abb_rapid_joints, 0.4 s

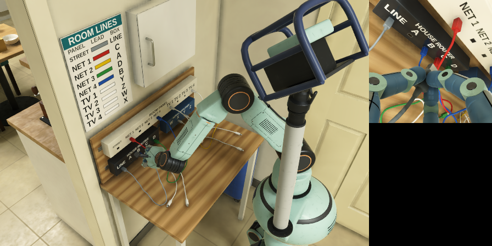R joints -43 32 112 85 -51 23, 519 248 215, 78 -28 -55, -5 -92 39, 6, tips 0 -15 145, 3 1 145, -12 8 146. Torso joints 301. Base. Camera -186 913 1200, 46 -61 -64, -80 -60 -1
MoveAbsJ [-43.4,31.8,112.3,85.4,-51.4,22.7], vmax, fine, tool0;
g_MoveTo 5.6;
Set_thumb [0.0,-14.9,145.3];
Set_index [3.0,1.4,144.5];
Set_middle [-11.9,7.7,145.9];
Set_torso [300.9];
Set_base [0.0,0.0,0.0];

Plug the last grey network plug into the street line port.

MoveAbsJ [-37.0,34.2,106.9,67.0,-39.1,22.1], vmax, fine, tool0;
g_MoveTo 0.0;
Set_thumb [0.0,-4.3,139.8];
Set_index [-0.7,-0.5,142.6];
Set_middle [0.0,-4.2,137.0];
